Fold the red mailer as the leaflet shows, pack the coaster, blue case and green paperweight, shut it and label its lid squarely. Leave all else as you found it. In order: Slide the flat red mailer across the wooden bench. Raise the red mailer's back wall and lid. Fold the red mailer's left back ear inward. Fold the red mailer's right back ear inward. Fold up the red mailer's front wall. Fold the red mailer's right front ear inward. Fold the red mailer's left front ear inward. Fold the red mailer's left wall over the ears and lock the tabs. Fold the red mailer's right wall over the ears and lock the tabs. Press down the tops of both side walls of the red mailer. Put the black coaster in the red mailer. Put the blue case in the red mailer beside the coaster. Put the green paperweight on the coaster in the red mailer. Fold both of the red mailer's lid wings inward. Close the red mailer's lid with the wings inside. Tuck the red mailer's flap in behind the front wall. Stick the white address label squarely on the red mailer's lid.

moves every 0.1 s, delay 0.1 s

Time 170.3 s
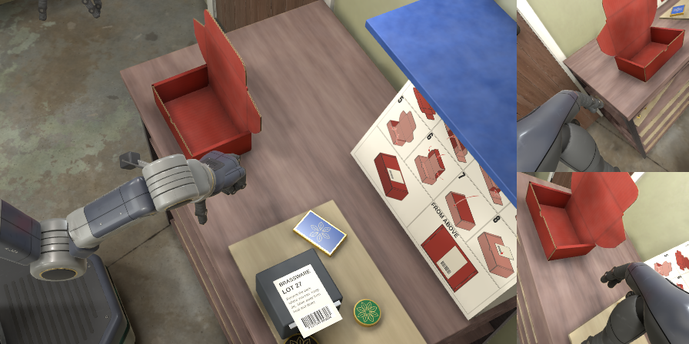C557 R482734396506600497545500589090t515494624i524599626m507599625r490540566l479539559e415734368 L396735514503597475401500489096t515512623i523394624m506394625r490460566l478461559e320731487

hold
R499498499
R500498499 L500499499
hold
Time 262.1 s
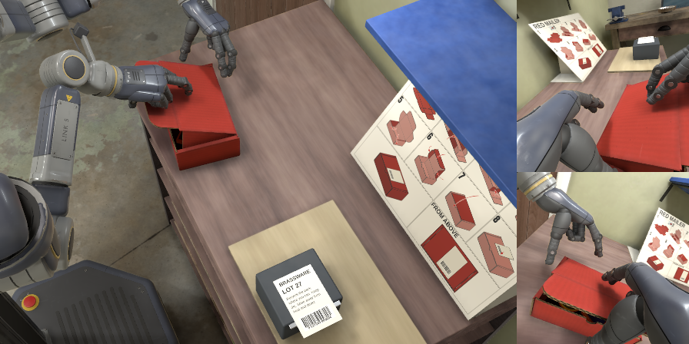C557 R449744460517595525595477520096t515488623i523604625m506607625r490540566l479539560e409734369 L473749486487591460415511552096t514513623i524395624m507394625r490460566l479461559e391713489

R495519497502500491500 L491521492513500503500e488509495
R494516497502500491500 L482517490e481513492
R494514497502500492500 L485509493
R495513498502500493500
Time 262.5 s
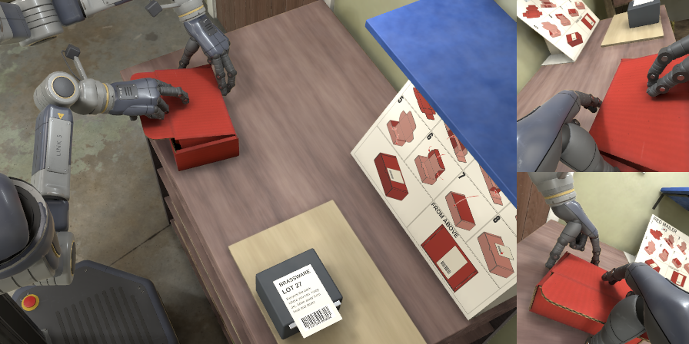C557 R447751460530591527591464519096t515487623i523604625m506607625r490540566l479539560e411736363 L469757484484595473415500553096t515513623i523392623m507394625r490460566l479461559e385717487

R498512498501500494500 L498501498
R498510499501500495500 Li501503501
R499506499r500499500 Li501504501
Rt500501501
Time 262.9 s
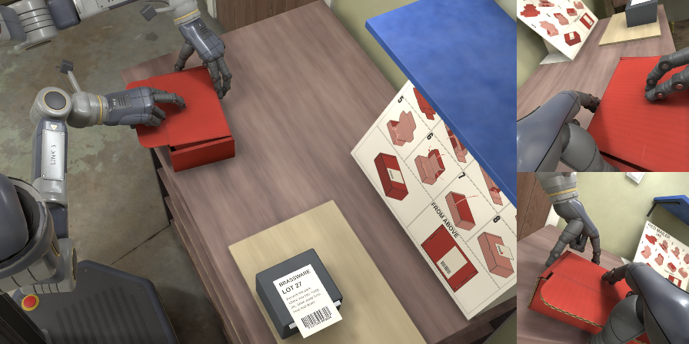C557 R446756459538588529588456519096t515487623i523604625m506607625r490540566l479539560e411737362 L468758484484595473415500553096t515513623i523392623m507394625r490460566l479461559e385717487

Rm500499500 Li501504501
Li501505502
Li501506502
Rr500500501 Li501505502
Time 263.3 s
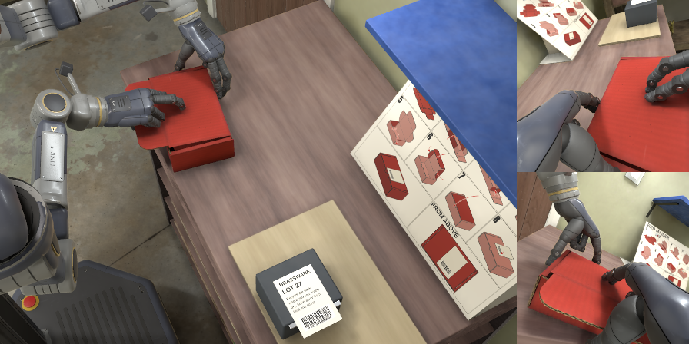C557 R446756459538588529588456519096t515488623i523604625m506606625r490539566l479539559e411737362 L468758483484595473415500553096t515513623i523393624m507394625r490460566l479461559e385717486

R498499499500502501500 Li501505501
R496497501497507504500r500501501 Li501506502
R495493502494509509500 Li501507502
R497489501492506516500 Lt501499501i500507502
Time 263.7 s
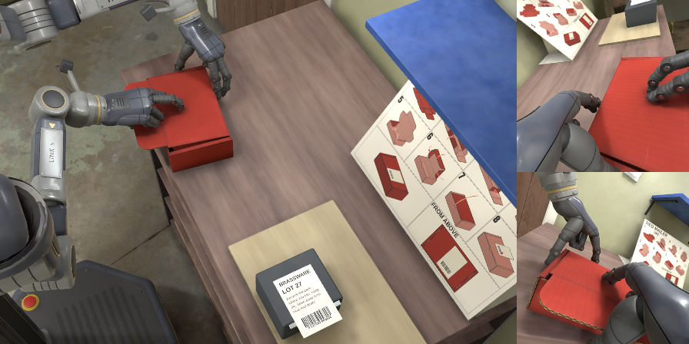C557 R445755460536590524591460514096t515488623i523604625m507607625r490540567l479539560e409734368 L468758483484595473415500553096t515513623i524396625m507394625r490460566l479461559e385717486

R500488499492503518500e491487521 Li500507502
R503489499494501516500m499497501r500500499e493488518
R505493499496500511500m498496501 Li500506501
R505498500499500504500 Lt500498501i499506501
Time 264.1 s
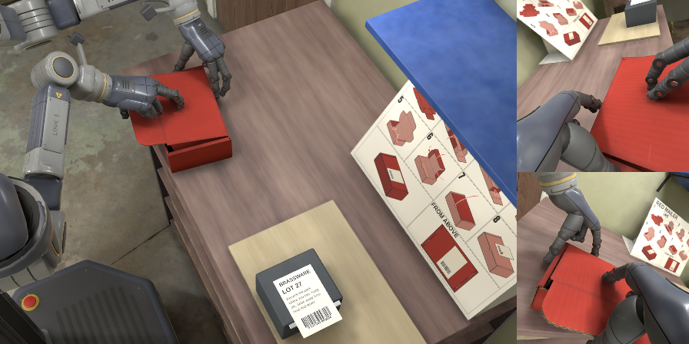C557 R445750460514598513598484513096t515487622i523604625m507609625r490540566l479539560e406730375 L468758484484595473415500553096t515514622i524400626m507394625r490460566l479461559e385717487

R505503500501501497500m498496501
R505507500501501491500t501502501 Lt500498501i500507502
R505508500502501488500t502503501m499496501 Li500508502
R506506500503500488500t502505501 Li501508502
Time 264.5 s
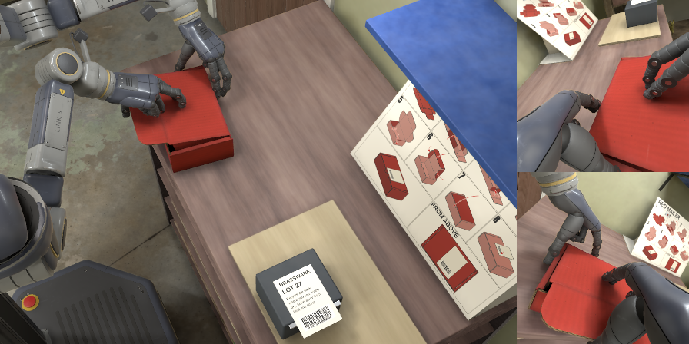C557 R446752460522597513596477513096t514483621i523604625m506606625r490540566l479539560e407731373 L468758484484595473415500552096t514513623i522399625m507394625r490460566l479461559e385717487

R506504500503500491500t502507502
Rm500501500
Rt502506502m501502500 Li503509502
Li504509502
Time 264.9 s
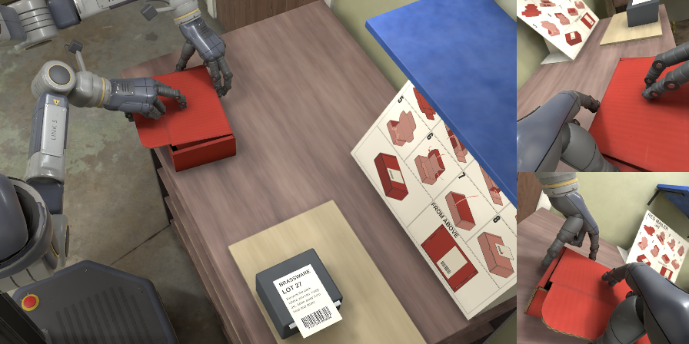C557 R447753461531594516594467513096t514486622i523604625m506605626r490540566l479539560e408732372 L468758484484595473415500552096t514512623i521398625m507394625r490460566l479461559e385717487

Rt503506501 Lt502499500i504510502
Lt503499500
Li505511502
R499499499499500503500 Li505511503
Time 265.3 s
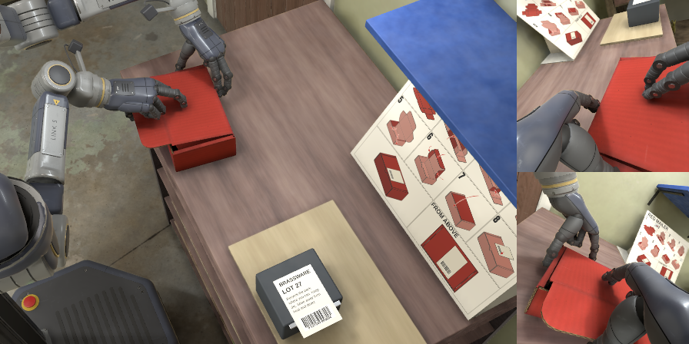C557 R447753461531594516594467513096t515490622i523604625m506606626r490540566l479539560e408732371 L468758484484595473414500552096t515512623i521398625m507394625r490460566l479461559e385717487

R495498498498498508500 Lt502500501i505512503
R497494498497499515500t502502501 Li504511502
R501492498496500520500 Li503509502
R506492500497500520500t501502501 Li502507501
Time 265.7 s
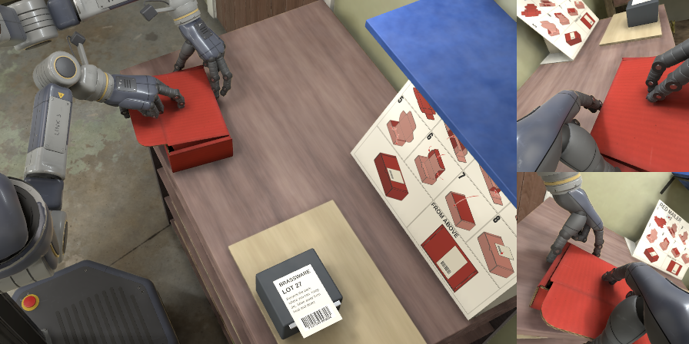C557 R445751460510599512598488516096t517490623i523604625m507607625r490540566l479539560e407730375 L468758484484595473415500552096t517514622i525402626m507394625r490460566l479461559e385717486

R510494502498500516500
R513498503499500509500 Lt499497500i501506501
R516502504500500502500t500504501 Li501508502
R513506502501501493500t500505501 Lt500497500
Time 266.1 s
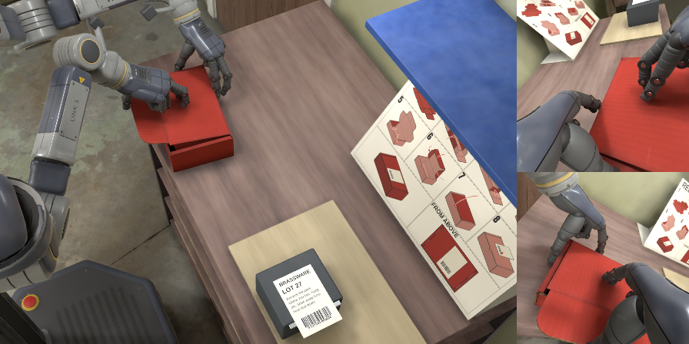C557 R448748462498599510599501517096t516486622i523604625m506606625r490540566l479539560e408727380 L468758484485595473414500551096t515511623i522398625m507394625r490460566l479461559e385717487

R507510500503501485500 Lt503499500i504511502
R503511499503501483500 L496500496t503498501i505513503
R502510499503501483500 Lt502497501
R501509499504501484500 Lt501496501i506513503
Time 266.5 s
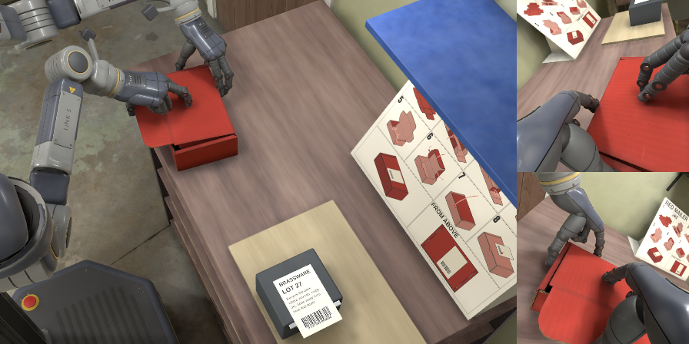C557 R449752462520597513596478516096t514486621i523604625m506606626r490540566l479539560e408731374 L469758484485595473414500551096t515510623i521396624m507394625r490460566l479461559e385717487

R501508499504501486500
R502505499502501491500 Li507513503
hold
Li507514503
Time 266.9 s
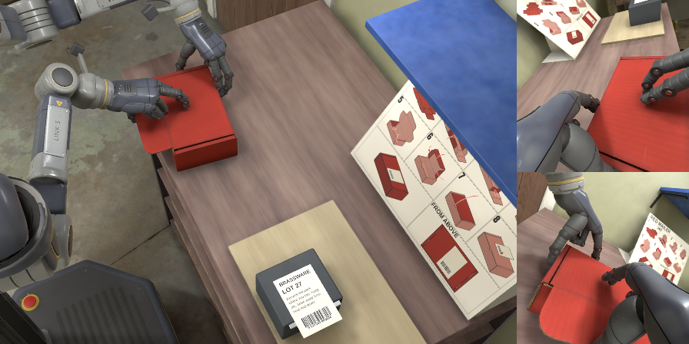C557 R448755462532593516593465516096t514486621i523604625m506606626r490540566l479539560e409732372 L469758484484595474414500551096t515509623i522395624m507394625r490460566l479461559e385717487

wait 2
R505499500501501498500t502506502 Lt502498501
R506499500502501497500
R507499500503501495500 Li506514503
R508497500504501494500t503508502 Lt502498500
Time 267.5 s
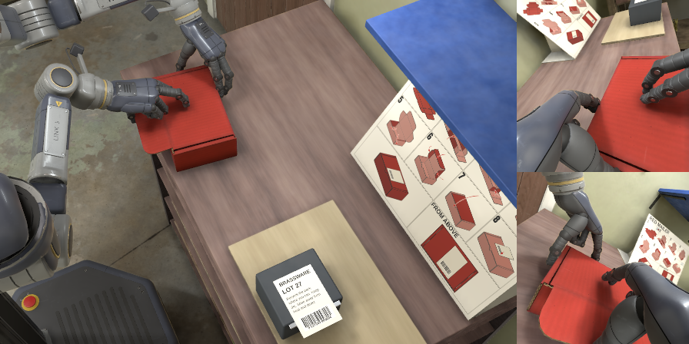C557 R448755462534593517592464515096t514484621i523604625m506606626r490540566l479539560e409733371 L469758484484595474414500551096t515509623i523395624m507394625r490460566l479461559e385717487

R510495500504500495500 Lt502499500
Li507515504
R508498500t503509503
hold
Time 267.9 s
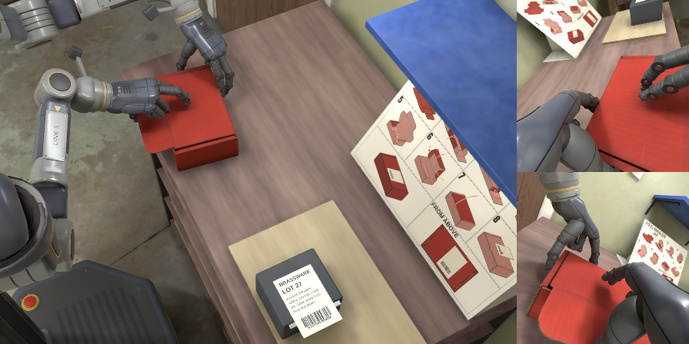C557 R449754462537591520590460515096t515484621i523604625m506606626r490540566l479539560e410733370 L469758484485595474413500550096t516509623i523393623m507394625r490460566l479461559e385717487

Rt502509503
R506499499501502498500
Rt502511503 Lt502499500i508517504
R507499500
hold
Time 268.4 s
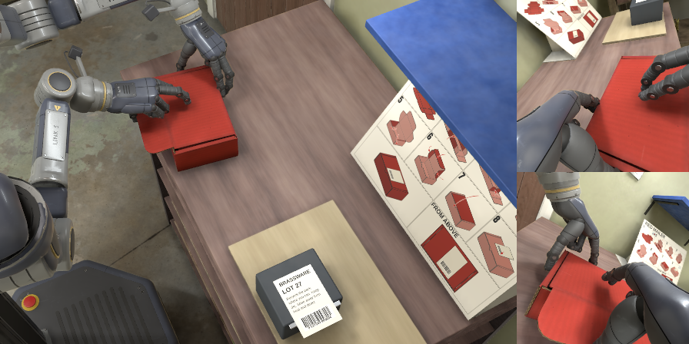C557 R449754462538591520590459515096t515483621i523604625m506606626r490540566l479539560e410733370 L469758484485595474413500550096t516509623i523393624m507394625r490460566l479461559e385717487

hold
hold
Li508517504
hold
hold
hold
Li509517504
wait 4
Rt502509503
hold
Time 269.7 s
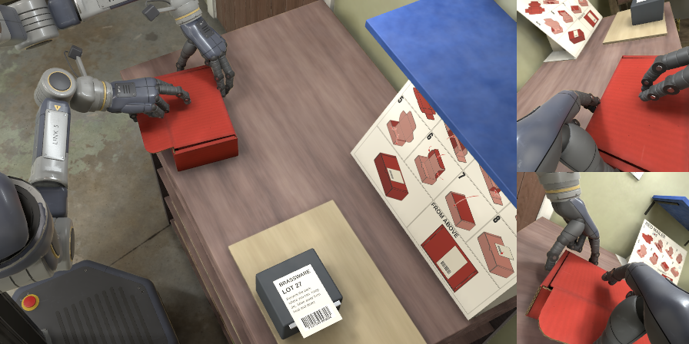C557 R449754462538591520590459515096t515484621i523604625m506606626r490540566l479539560e410733370 L469758485485595474413500550096t516509623i524393623m507394625r490460566l479461559e385717487

hold
R507499499501501498500t502511503 Li507517504
hold
Lt501499500
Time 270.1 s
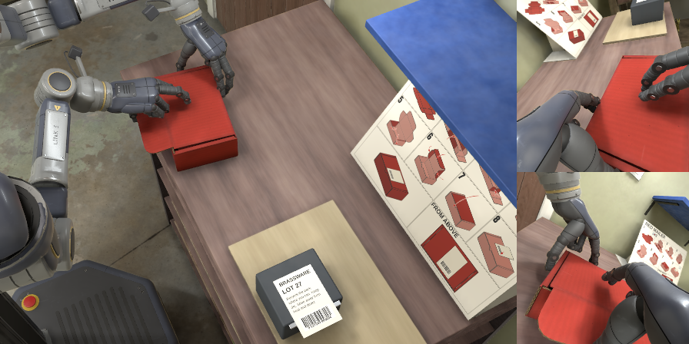C557 R449754462538590520590459515096t515484621i523604625m506606626r490540566l479539560e410733370 L469758485485595474413500550096t516509623i524392623m507394625r490460566l479461559e385717487

hold
hold
R502499498499503503500
R494499496497504509500e491493510
R490497495496504514500 Li506517504
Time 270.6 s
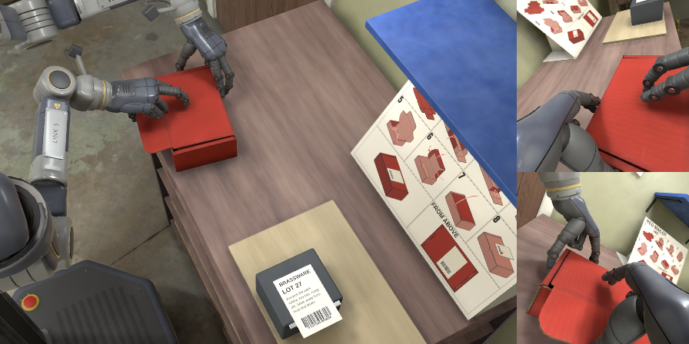C557 R447754461532593516593466514096t515486622i523604625m507606626r490540566l479539560e408732372 L469758484484595473414500550096t516509622i527395624m507394625r490460566l479461559e385717487

R491493495497502518500
R497489496497501522500 Li503512502
R504487498497500525500t500504501 Li501509502
R508490500497500523500m499499500 Li500509502
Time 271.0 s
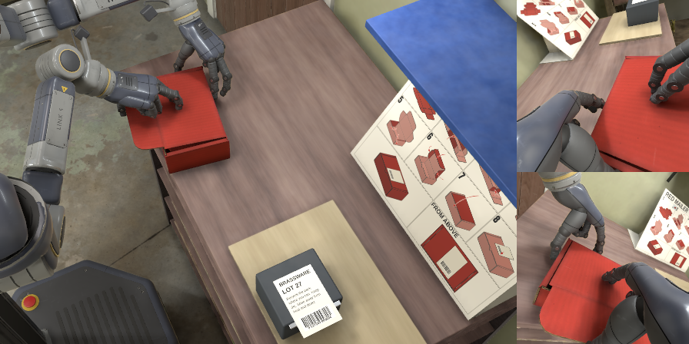C557 R444750460501599511599498514096t516489623i523604625m507608625r490540566l479539560e406728378 L468758484484595474415500552096t516510622i530402626m507394625r490460566l479461559e385717486

R511494502498500517500 Li499508502
R517498503 Li498507501
R520500504500501501500t500500501 Li498505501
R513501503t500496500 Li498503500
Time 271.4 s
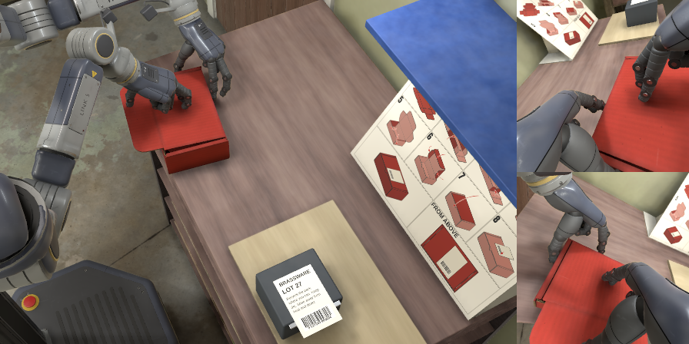C557 R450748462487599509598512513096t516492624i523604625m506606625r490540566l479539560e408724383 L468758484484595473415500553095t516510622i528405627m507394625r490460566l479461559e385717487

R504500501 Li498503500
Li497502500
Li497501500
Li497500500
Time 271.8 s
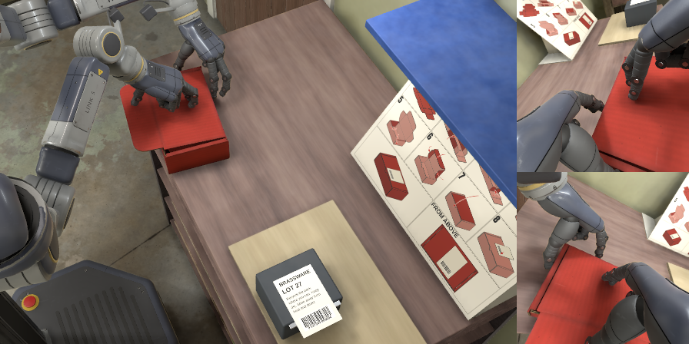C557 R451748462487599509598511513096t516488623i523604625m506606625r490540566l479539560e409724384 L468758484484595473415500553094t516509622i524406627m507394625r490460566l479461559e385717487

R500500499m500501500 Li497500500
R499502499500500497500 Li499491498
R495505499501499491500 Li501489498
R493508498502499487500
R493509498503499485500
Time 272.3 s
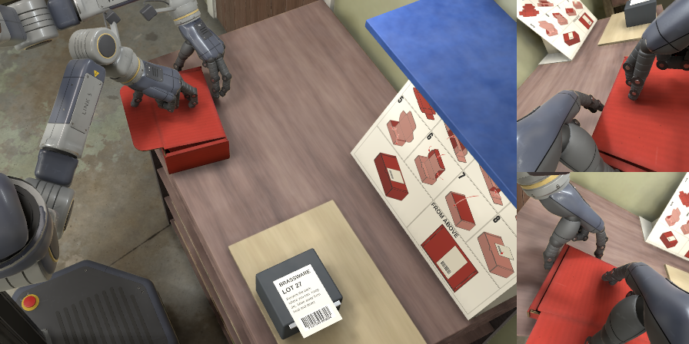C557 R450750462496599510599502514096t516488623i523604625m506607625r490540566l479539560e408727380 L468758484484595473415500553096t516509622i523396625m507394625r490460566l479461559e385717487

R494509498503500483500
R495508498503500483500
R497508499502500487500t499499499
R499507499500500493500
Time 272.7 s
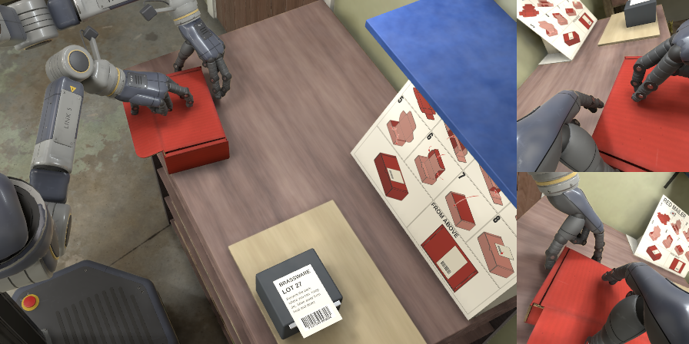C557 R449752462520597514597478514096t515488623i523604625m506607625r490540566l479539560e408730375 L468758483484595473415500553096t516509622i524395624m507394625r490460566l479461559e385717487

hold
Rt502498500
hold
hold
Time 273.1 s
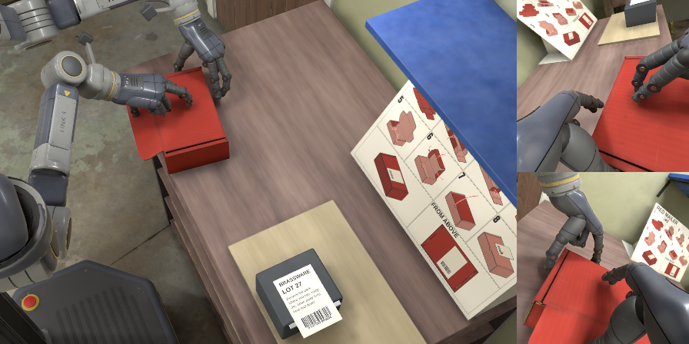C557 R449753463522596514596476514096t515487623i523604625m506607625r490540566l479539560e408730375 L468758484484595473415500553096t516509622i524395624m507394625r490460566l479461559e385717487

R498507497502500495500t500500499 L499499499
R496511497503500491500 L498500499
R495512497502500488500t500501500 L497500499
R496509498502500488500 L497499499
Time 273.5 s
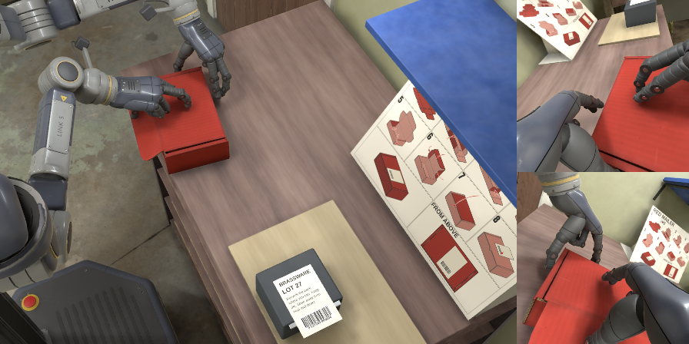C557 R448755462530594517594468513096t516485621i523604625m506607625r490540566l479539560e409732372 L467758484484595473415500553096t516509622i524395624m507394625r490460566l479461559e384717486

R498507498501500492500t500503502 L498499499
Rt500504502
hold
R502504498t500504501
